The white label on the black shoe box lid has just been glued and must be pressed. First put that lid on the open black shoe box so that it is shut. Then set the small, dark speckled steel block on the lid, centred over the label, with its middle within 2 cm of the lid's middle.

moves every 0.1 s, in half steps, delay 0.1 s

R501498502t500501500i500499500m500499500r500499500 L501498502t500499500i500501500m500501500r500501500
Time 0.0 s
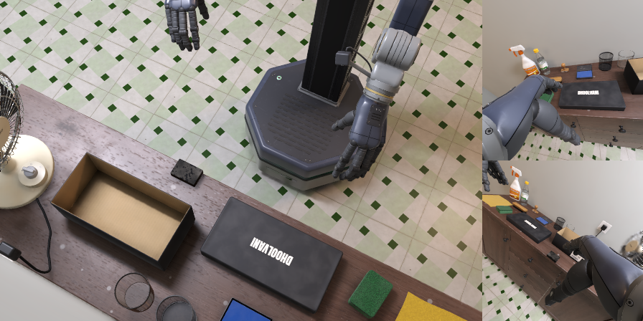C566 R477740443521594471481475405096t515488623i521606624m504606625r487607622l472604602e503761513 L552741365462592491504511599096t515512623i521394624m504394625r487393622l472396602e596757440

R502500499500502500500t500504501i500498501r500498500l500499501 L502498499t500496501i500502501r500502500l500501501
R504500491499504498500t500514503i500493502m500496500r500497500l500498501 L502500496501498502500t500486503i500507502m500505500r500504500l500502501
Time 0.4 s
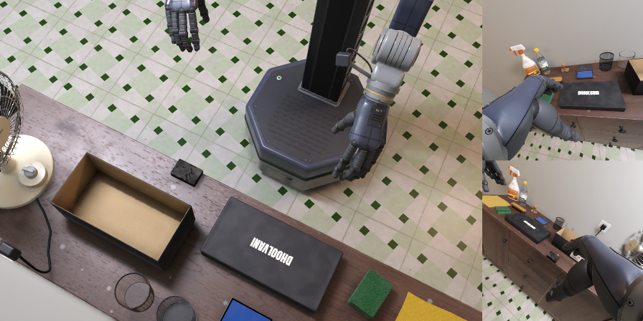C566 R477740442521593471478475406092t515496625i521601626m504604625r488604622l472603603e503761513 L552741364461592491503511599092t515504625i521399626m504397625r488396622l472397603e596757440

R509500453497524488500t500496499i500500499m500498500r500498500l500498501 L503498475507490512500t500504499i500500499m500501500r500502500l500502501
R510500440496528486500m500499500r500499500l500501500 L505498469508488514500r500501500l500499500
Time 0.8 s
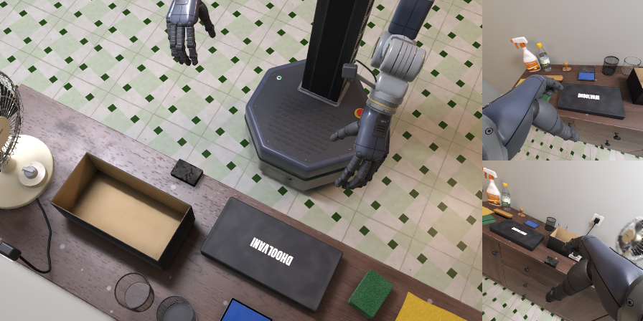C566 R479740430524590464459476412093t515493624i521600625m504602625r488602622l472600604e503761512 L552741358453588493494504600093t515507624i521400625m504398625r488398622l472400604e594755437

R512500432494534483500t500506501i500495501m500498500 L505498466509484515500t500494501i500505501m500502500
R512500432495534484500t500514502i500491501m500496501 L504498465509486515500t500488502i500508501m500503501
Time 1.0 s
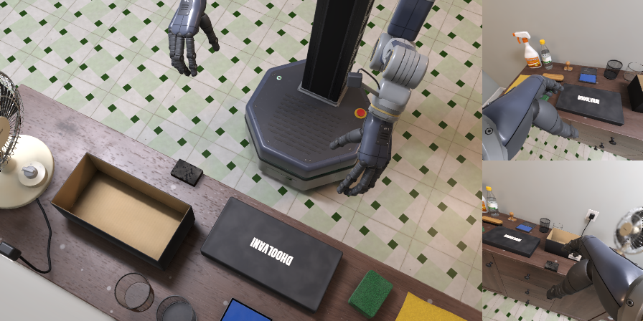C566 R480740422526588459446478419081t515502626i521596627m504600625r488600622l472600605e503761511 L552740354449586494488500599080t515498626i521404627m504401625r488400622l472400605e593754435

R512498432495534484500t500491498i500505498m500501500 L503498466509486515500t500509498i500495498m500499500
R512498432494532483500 L504496467509486515500t500509498i500495499
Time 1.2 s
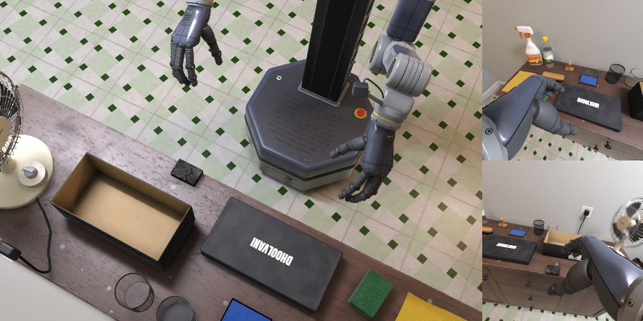C566 R481740414525586455435481426075t515505627i521593627m504599626r488600622l472599605e501760508 L552740350444583494483495598076t515495627i521407627m504401626r488400622l472401605e592753433

R513500433496532482500m500501500 L504498467509484515500
R513500433496534482500t500495499i500503500 L504498467508484514500
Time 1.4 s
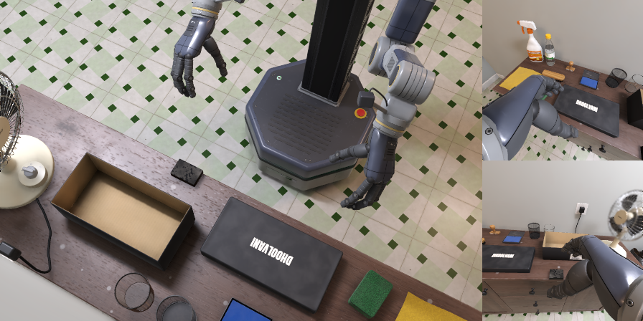C566 R483740406525583450425484435086t515497625i521598625m504600625r488600622l472599605e498759504 L553740346439579494478490597087t515503625i521402626m504401625r488400622l472401605e591752430

R512500432494534483500 L504498467508486514500
R512500432494534483500 L504496467509486515500
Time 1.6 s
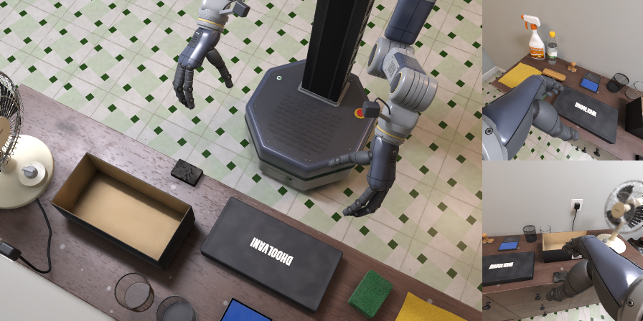C566 R484740398524581446417489446090t515495624i521600625m504600626r488600622l472599605e496758499 L553739342436576493473486595090t515505624i521401626m504400625r488400622l472401605e590751429

R512500434497534483500 L504496467509486515500
R512500434497534483500 L504498467509484515500
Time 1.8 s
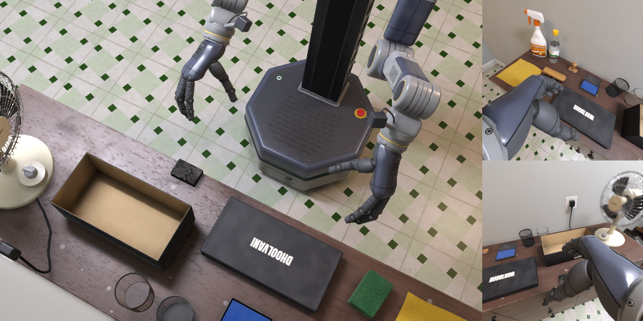C566 R485740390522578442410494457090t515494624i521600626m504600626r488600622l472599605e494756493 L553739338432573493469480593090t515506624i521401626m504400625r488400622l472401605e589749426

R512498432494534483500 L502498468509484515500
R512498432494532483500e499466433 L502498468509486515500
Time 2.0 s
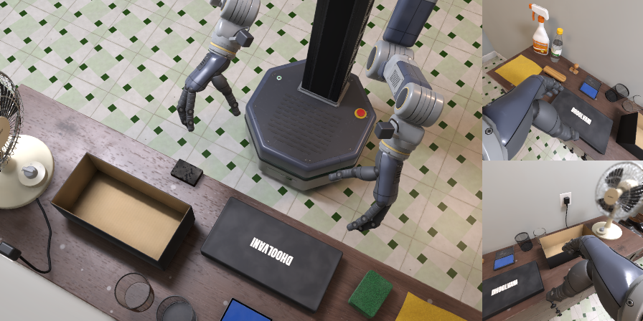C566 R486741382520576438405499469090t515494624i521600626m504600626r488600622l472599605e494753485 L553739334428569491465475590090t515506624i521401626m504400625r488400622l472401605e588747424

R513500433494532483500e503462432 L502496468509486515500
R513500433494534483500 L503498470508484514500
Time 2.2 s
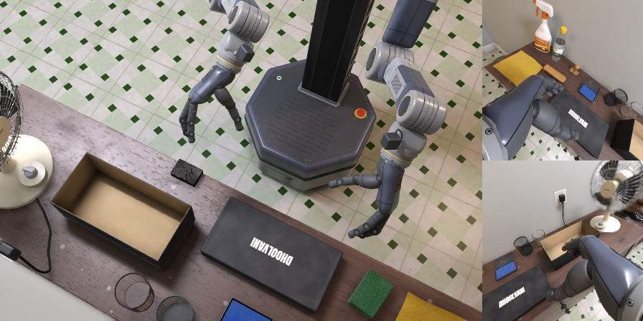C566 R488740374517574435402505480090t515494624i521600626m504600626r488600622l472599605e494749478 L553739330425565490462469587090t515506624i521401626m504400625r488400622l472401605e588746422

R512498432494534483500 L502496468508484514500
R512498432497532483500 L502498468509486515500
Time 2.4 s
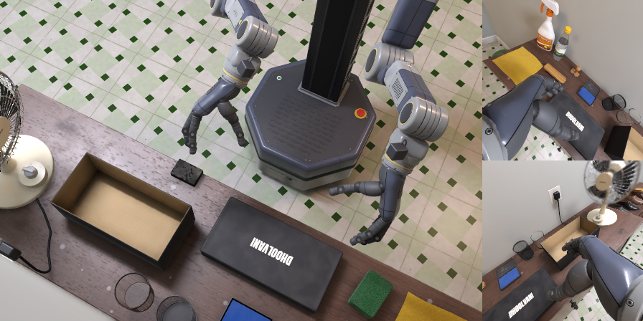C566 R489740366513571431401511493090t515494624i521600626m504600626r488600622l472599605e495745471 L553739327422561487458464584090t515506624i521401626m504400625r488400622l472401605e587744421

R511500433497532483500 L502498468509486515500
R512500434494532483500 L503498470509486515500
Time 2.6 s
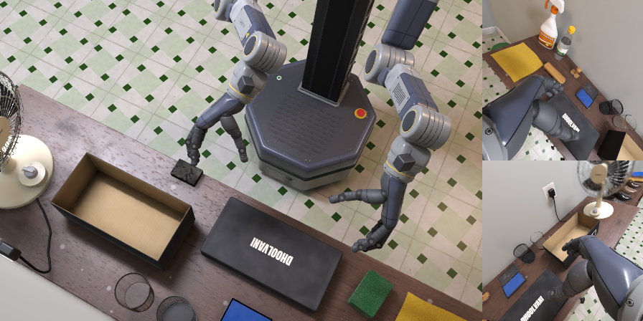C566 R490740358509570429402518505090t515494624i521600626m504600626r488600622l472599605e498739463 L553738323419557486457458580090t515506624i521401626m504400625r488400622l472401605e586742418

R510498440495530484500 L502496473508486514500
R511498449497526488500 L500496477506488510500
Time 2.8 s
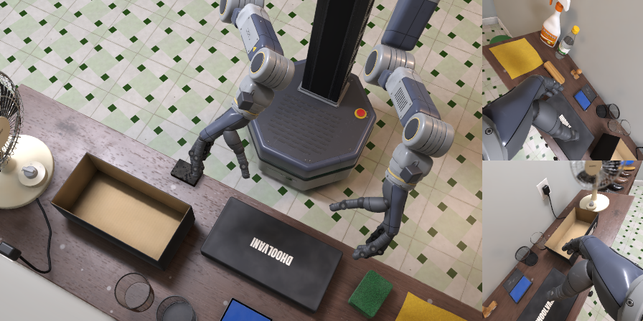C566 R491741350505568427404524516090t515494624i521600626m504600626r488600622l472599605e502733456 L553738319417553483455453576090t515506624i521401626m504400625r488400622l472401605e585740417

R508498463498516492500 L500496484504492507500
R503500475 L501496490
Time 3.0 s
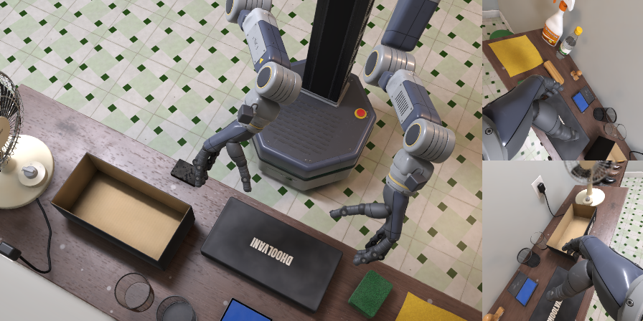C566 R492740345501567426407528524090t515494624i521600626m504600626r488600622l472599605e506726450 L553738316416550481454449573090t515506624i521401626m504400625r488400622l472401605e585739415

R499500487 L500498496
R501498497
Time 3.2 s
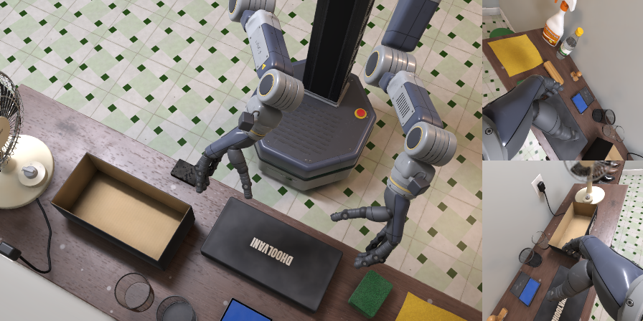C566 R493740342501567426408529525090t515494624i521600626m504600626r488600622l472599605e507722448 L553738315415549481454449572090t515506624i521401626m504400625r488400622l472401605e585738414

hold
hold
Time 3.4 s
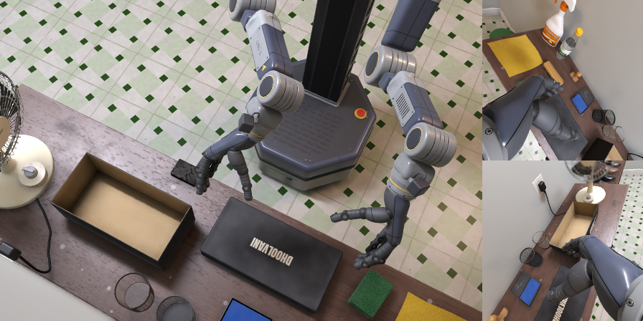C566 R493740341501567426408529525090t515494624i521600626m504600626r488600622l472599605e508721447 L553738314415550481454449572090t515506624i521401626m504400625r488400622l472401605e585737414

hold
L499498503
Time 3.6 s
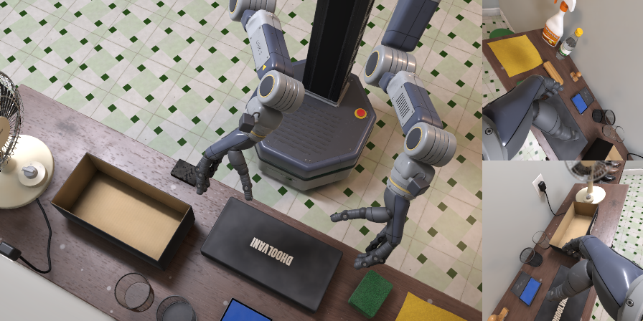C566 R493740341501567426408529525090t515494624i521600626m504600626r488600622l472599605e508721447 L553738314415550481454449572090t515506624i521401626m504400625r488400622l472401605e585737414

hold
R497498507 L499496505
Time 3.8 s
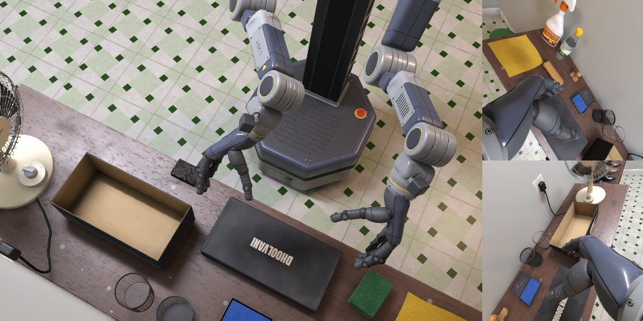C566 R493740341501567426408529525090t515494624i521600626m504600626r488600622l472599605e508721447 L553738314415550481454449572090t515506624i521401626m504400625r488400622l472401605e585737414

hold
R497498507
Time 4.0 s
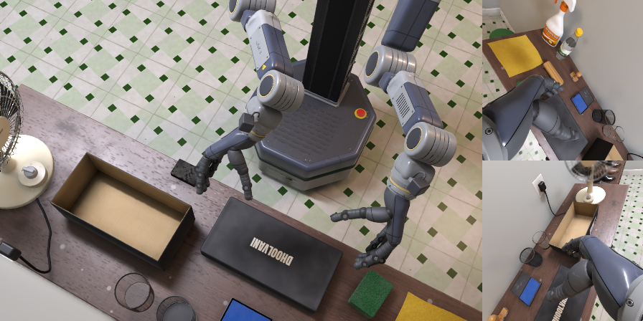C566 R493740342501567426408529525090t515494624i521600626m504600626r488600622l472599605e508721447 L553738315415550481454449572090t515506624i521401626m504400625r488400622l472401605e585737414

R499498505
hold
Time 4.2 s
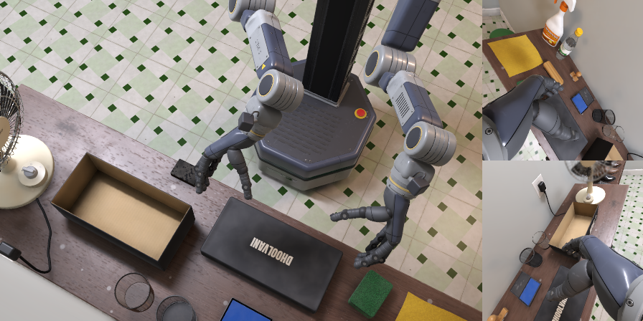C566 R493740342501567426408529525090t515494624i521600626m504600626r488600622l472599605e507721448 L553738315415550481454449572090t515506624i521401626m504400625r488400622l472401605e585737414

hold
R499504503 L499502503
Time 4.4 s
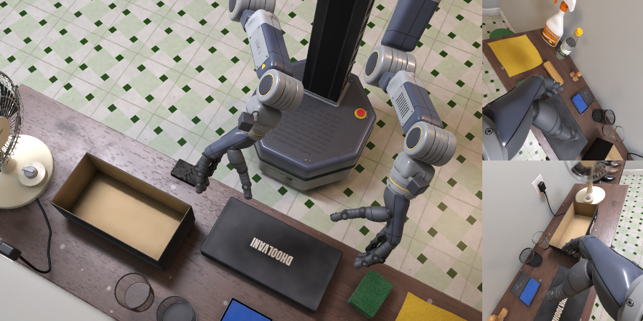C566 R493740342501567426408529525090t515494624i521600626m504600626r488600622l472599605e507721448 L553738315415550481454449572090t515506624i521401626m504400625r488400622l472401605e585737414

R499516503e498510497 L499514503e501514497
R500528504e498524497 L499528503e501530497
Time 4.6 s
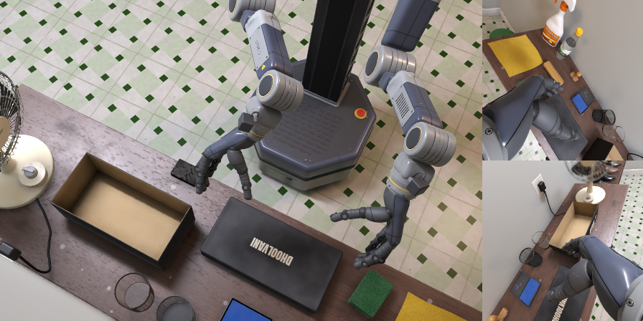C566 R493741342501567426408529525090t515494624i521600626m504600626r488600622l472599605e507721448 L553738315415550481454449572090t515506624i521401626m504400625r488400622l472401605e585738414

R498536504e499534498 L499538503e501538497
R499544503e502538499 L499544503e500540500
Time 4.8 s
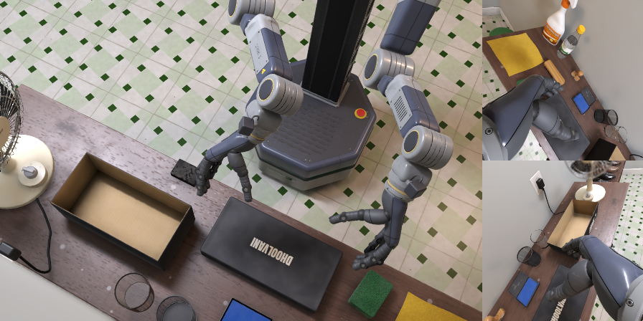C566 R493745342501567426408529525090t515494624i521600626m504600626r488600622l472599605e507725448 L553742315415550481454449572090t515506624i521401626m504400625r488400622l472401605e585741414

R499548505e502540499 L500548504e501542502
R500542504e502538499 L499542505e500540500
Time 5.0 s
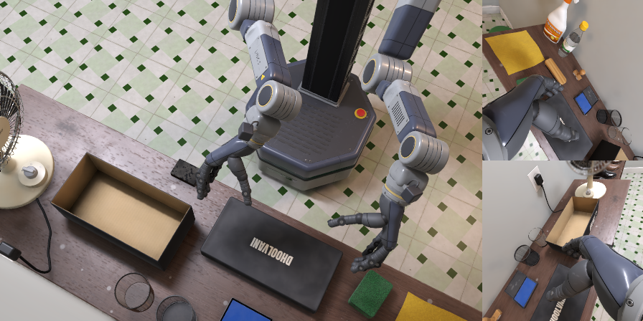C566 R493751342501567426408529525090t515494624i521600626m504600626r488600622l472599605e507729448 L553748315415550481454449572090t515506624i521401626m504400625r488400622l472401605e585746414

R499536503e501534497 L499536503e499538498
R499538503e501534497 L499536503e499538498
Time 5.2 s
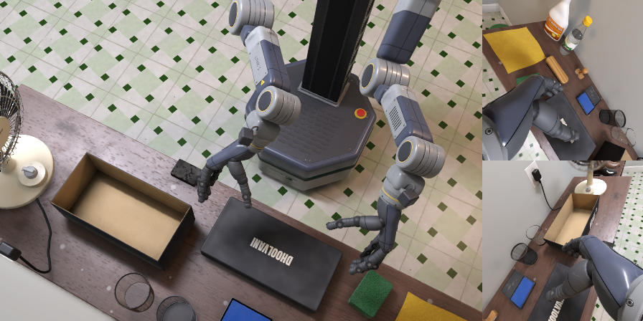C566 R493755342501567426408529525090t515494624i521600626m504600626r488600622l472599605e507734448 L553753315415550481454449572090t515506624i521401626m504400625r488400622l472401605e585750415

R499536503e501534497 L499536503e499538498
R500538504e501536497 L499538503e499538498
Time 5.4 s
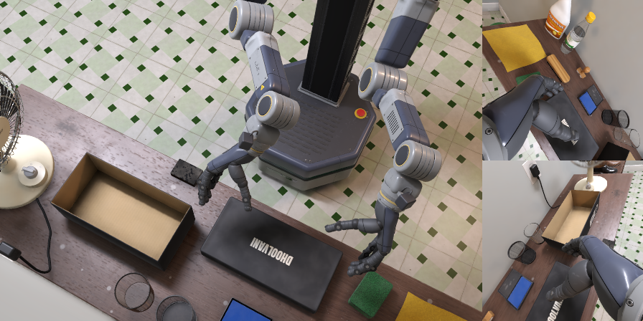C566 R493760342501567426408529525090t515494624i521600626m504600626r488600622l472599605e507738448 L553757315415550481454449572090t515506624i521401626m504400625r488400622l472401605e585755414

R500536504e501536497 L499536503e499538498
R498536504e501536497 L499536503e499538498
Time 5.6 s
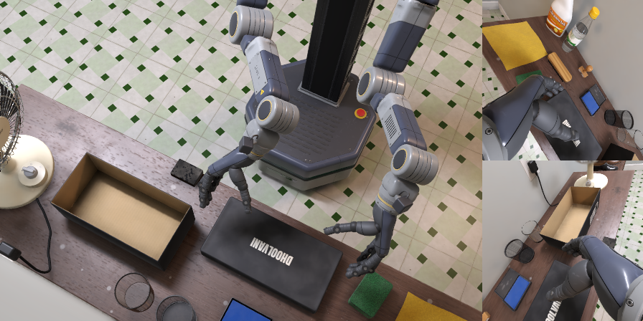C566 R493764342501567426408529525090t515494624i521600626m504600626r488600622l472599605e507742448 L553761315415550481454449572090t515506624i521401626m504400625r488400622l472401605e585759414

R498536504e501536497 L499536503e499538498
R499538503e501536497 L499538503e499538498
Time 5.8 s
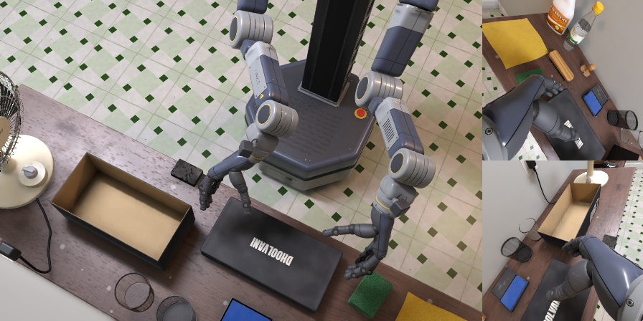C566 R493768342501567426408529525090t515494624i521600626m504600626r488600622l472599605e507747448 L553766315415550481454449572090t515506624i521401626m504400625r488400622l472401605e585763414

R499540503e501536497 L499538503e500540500
R499540503e501536497 L499538503e502540499
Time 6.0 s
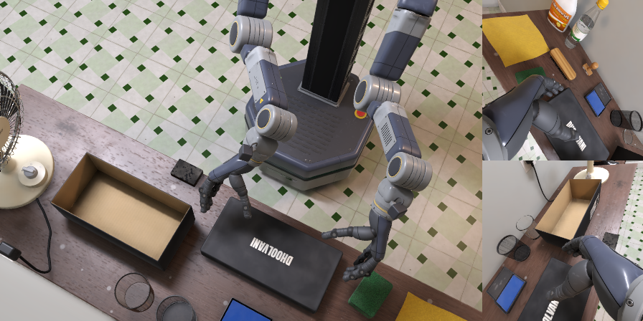C566 R493773342501567426408529525090t515494624i521600626m504600626r488600622l472599605e507751448 L553770315415550481454449572090t515506624i521401626m504400625r488400622l472401605e585768414

R500538504e501536497 L499536503e501538497
R500538504e501536497 L499538503e499538498
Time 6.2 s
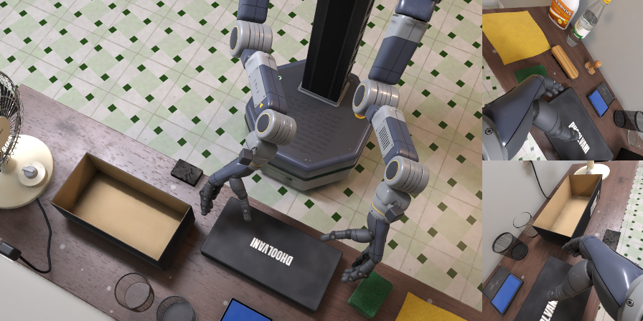C566 R493778342501567426408529525090t515494624i521600626m504600626r488600622l472599605e507756448 L553775315415550481454449572090t515506624i521401626m504400625r488400622l472401605e585772414

R499536503e501536497 L499536503e499538498
R498528504e500534496 L499528503e498536497
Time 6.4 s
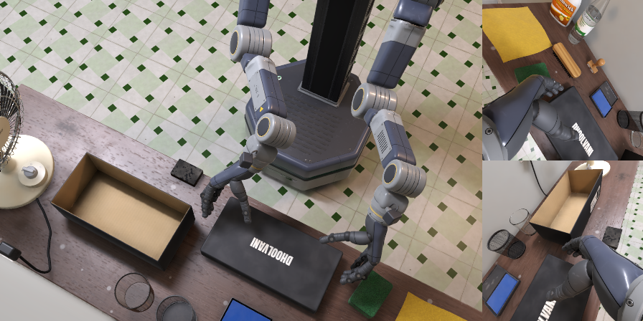C566 R493782342501567426408529525090t515494624i521600626m504600626r488600622l472599605e507760448 L553779315415550481454449572090t515506624i521401626m504400625r488400622l472401605e585777414

R499516503e500524496 L499516503e499526494
R499506503
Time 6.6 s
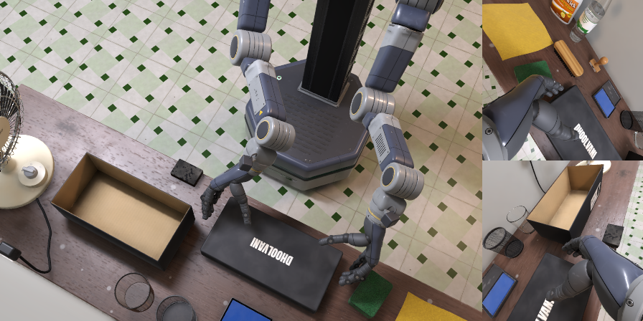C566 R493785342501567426408529525090t515494624i521600626m504600626r488600622l472599605e507764448 L553782315415550481454449572090t515506624i521401626m504400625r488400622l472401605e585781414

hold
hold
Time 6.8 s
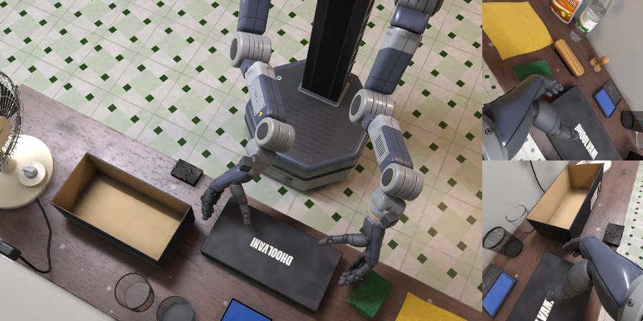C566 R493785342501567426408529525090t515494624i521600626m504600626r488600622l472599605e507766447 L553782315415550481454449572090t515506624i521401626m504400625r488400622l472401605e585782414

hold
hold
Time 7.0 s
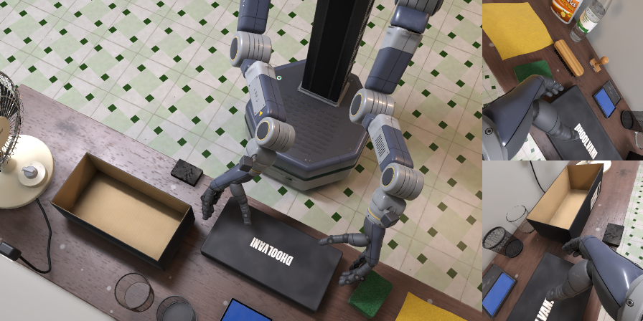C566 R493785342501567426408529525090t515494624i521600626m504600626r488600622l472599605e507766447 L553782315415550481454449572090t515506624i521401626m504400625r488400622l472401605e585782414

R499508503 L498510504
R499520503 L495520503
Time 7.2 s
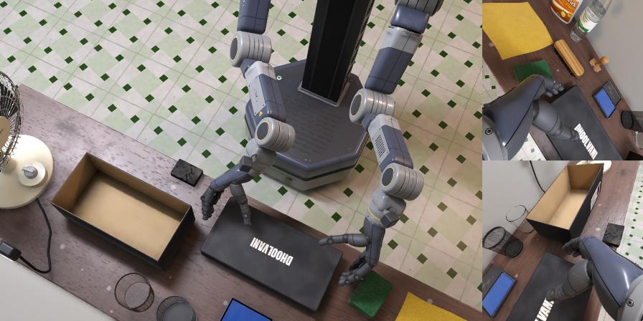C566 R493785342501567426408529525090t515494624i521600626m504600626r488600622l472599605e507766447 L553782315415550481454449572090t515506624i521401626m504400625r488400622l472401605e585782414

R500534500 L493534504
R501544497 L493544504
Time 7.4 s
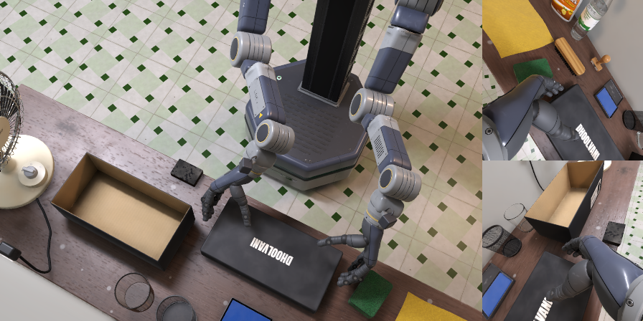C566 R493788342501567426408529525090t515494624i521600626m504600626r488600622l472599605e507766448 L553785315415550481454449572090t515506624i521401626m504400625r488400622l472401605e585783414

R500538500 L495540503
R501524502 L498526504
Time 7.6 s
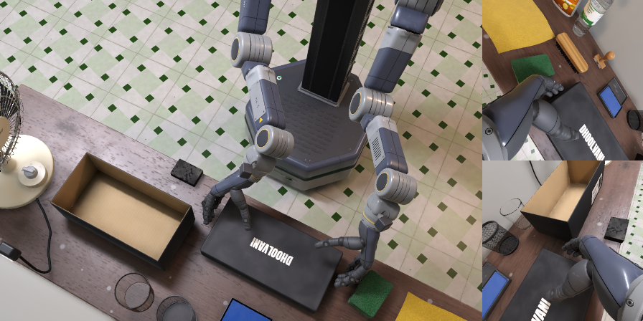C566 R493794341501567426408529525090t515494624i521600626m504600626r488600622l472599605e508767448 L552791315415550481454449572090t515506624i521401626m504400625r488400622l472401605e585785416

R507512500 L492512507
R512506497 L487504510
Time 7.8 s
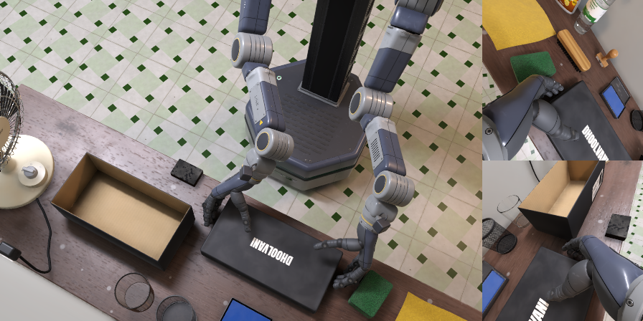C566 R493796341501567426408529525090t515494624i521600626m504600626r488600622l472599605e508768449 L552793315415550481454449572090t515506624i521401626m504400625r488400622l472401605e585786417

R510500497 L486500508
R506498499 L490500506
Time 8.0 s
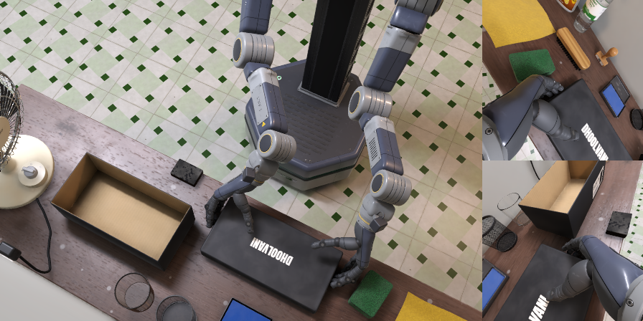C566 R495796340501567426408529525090t515494624i521600626m504600626r488600622l472599605e509767448 L550793316415550481454449572090t515506624i521401626m504400625r488400622l472401605e585786418

hold
Lm500501500
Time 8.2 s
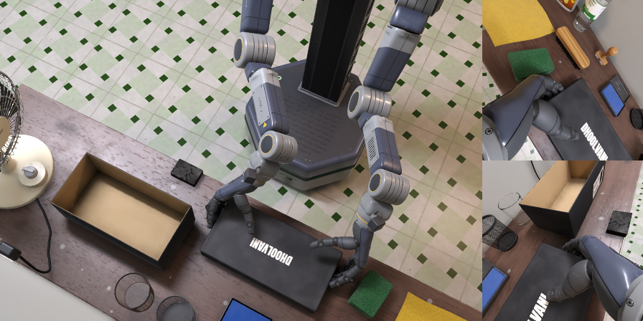C566 R495796340501567426408529525091t515494624i521600625m504601626r488600622l472599605e510767448 L550794316415550480453449572090t515506624i521401626m504399625r488400622l472401605e585787418

Ri500499500m500498499
Lm500502500
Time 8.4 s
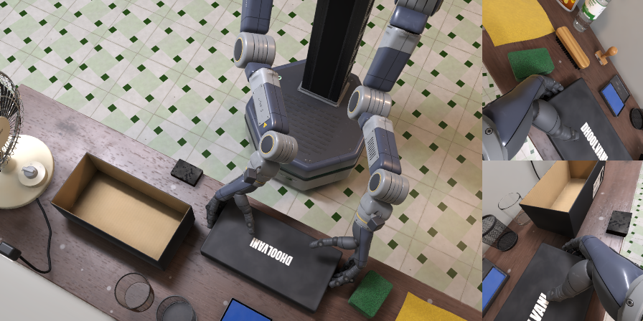C566 R495796340501567426408529525091t515494624i521600625m504601626r488600622l472599605e510767448 L549794316416550480453449572091t515506624i521401626m504399625r488400622l472401605e585787419

L498498504
R501490502m500498500 L498492504
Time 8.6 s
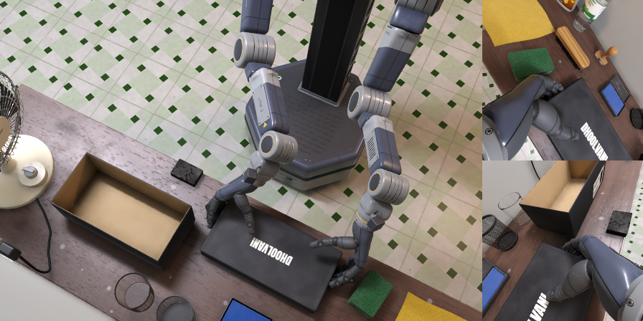C566 R495796340501567426408529525091t515494624i521600625m504600625r488600622l472599605e510767448 L549794316416550480453449572091t515506624i521401626m504400625r488400622l472401605e585787419

R501480502i500498500 L498480504
R502464503m500497501 L498462504i500501500m500503501
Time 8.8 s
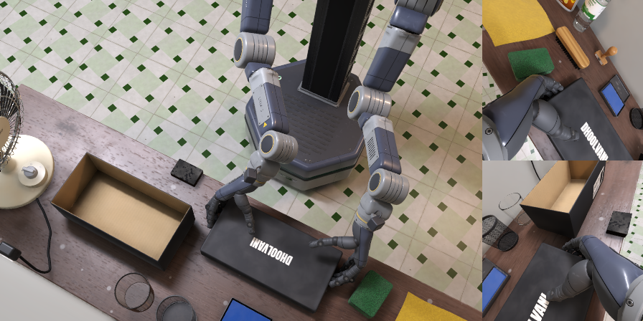C566 R495795340501567426408529525091t515494624i521600625m504600625r488600622l472599605e510766448 L549793316416550481453449572091t515506624i521400625m504399625r488400622l472401605e585787418

R502448503r500499500 L498446504
R501426502 L498426504
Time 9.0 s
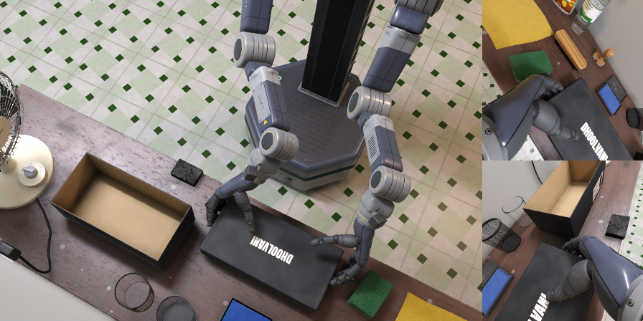C566 R495791340501567426408529525091t515494624i521600625m504600625r488600622l472599605e510766447 L549788316416550480453449572091t515506624i521400625m504399625r488400622l472401605e584786418

R501410502 L497410502
R501398502 L497396502m499504500
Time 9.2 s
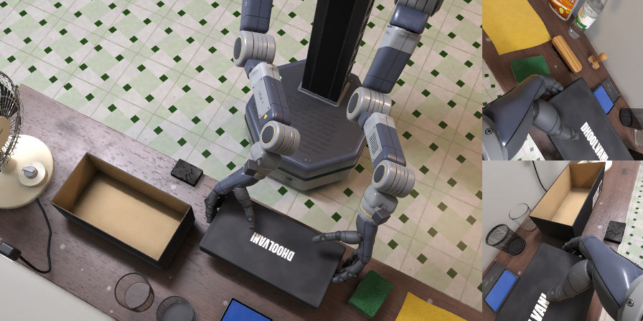C566 R495782340501567426408529525091t515494624i521600625m504600625r488600622l472599605e509763446 L549780316416550480453449572091t515506624i521400625m504399625r488400622l472401605e583783415

R498394504m500497500 L495390503
R478402511r500499500 L476400510498502501500
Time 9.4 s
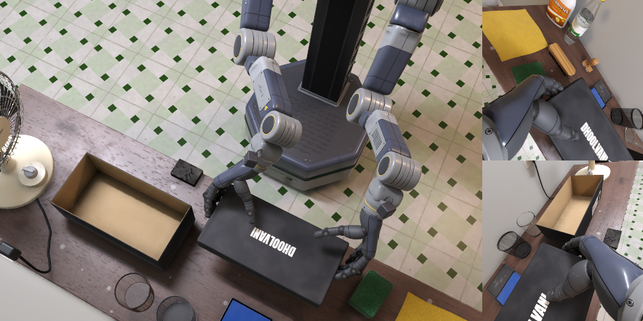C566 R495771340501567426408529525090t515494624i521599625m504600625r488600622l472599605e510759444 L549769316416550480453449572091t515506624i521400625m504400625r488400622l472401605e582778411

R455420518498500501500i500498501m500496500 L450420518497502502500m500504501
R424456525497500502500 L421458527498500504500
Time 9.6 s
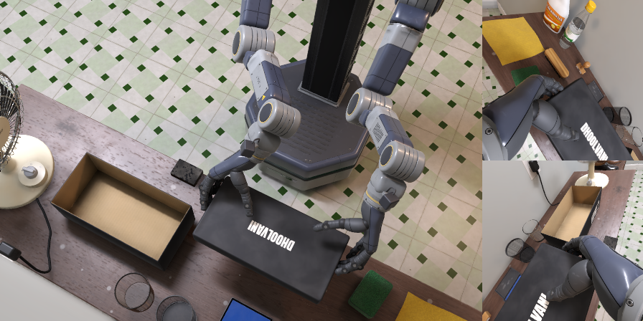C566 R492762341501567426408529525090t515494624i521599625m504600625r488600621l472599605e509754443 L546759317415549480454449573090t515506624i521401625m503400625r488400622l472401605e580773408

R402490531497500502500 L400490533498500504500
R394506534497500502500m500497501e437532524 L391506536498500504500
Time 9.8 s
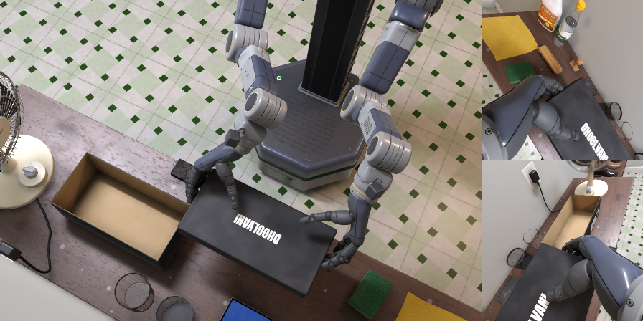C566 R483758344500566425407528525090t515494624i521599626m504599625r488600621l472599605e504754443 L537756320415548480454449573090t515506624i521401625m503400626r488400622l472401605e577771408

R395508536497500502500 L391510536496500505500m501504500
R397508535498500504500 L394510537496502505500
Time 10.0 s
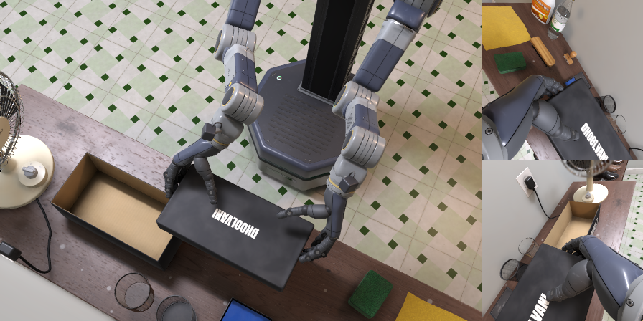C566 R471759347499565424407527525090t515494624i521599626m504600625r488600621l472599605e498758446 L526757323414547479454450573090t515506624i521401625m503400626r488400622l472401605e572772411

R397508535498500504500 L394510537498502504500
R397508535495500503500 L393508535498500504500
